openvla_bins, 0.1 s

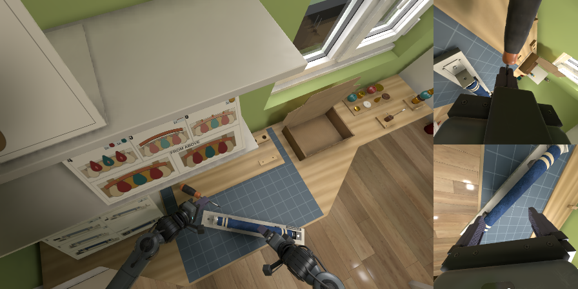R 211 370 754, -16 12 98, -71 -70 -3, 94. L -51 244 822, 58 -25 78, 25 -85 -46, 5. Base. Head 0 69. Camera 988, 0 -36 -93

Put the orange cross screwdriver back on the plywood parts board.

141 129 132 123 135 147 254 129 124 132 104 127 110 0 128 128 128 128 128
